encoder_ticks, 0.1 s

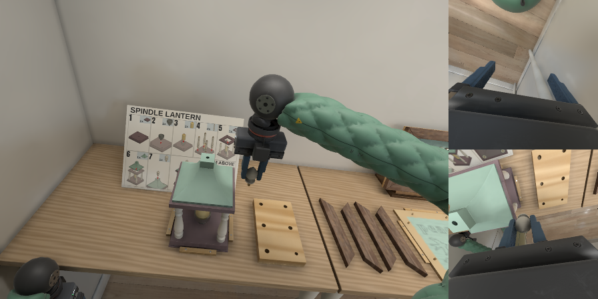R joints 94 77 -80 134 -80 99 -113, 525 -370 1139, 0 0 -100, -16 -99 0, 28. L joints -15 0 -11 130 -3 -115 10, 429 151 677, 0 0 -100, 0 100 0, 110. Torso joints 694. Camera 108 -199 1528, 79 -17 -59, -13 -98 12
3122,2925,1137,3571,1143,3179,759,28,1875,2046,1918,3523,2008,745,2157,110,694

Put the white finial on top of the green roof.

3151,2855,1152,3545,1178,3202,811,18,1874,2046,1918,3523,2009,745,2157,110,694
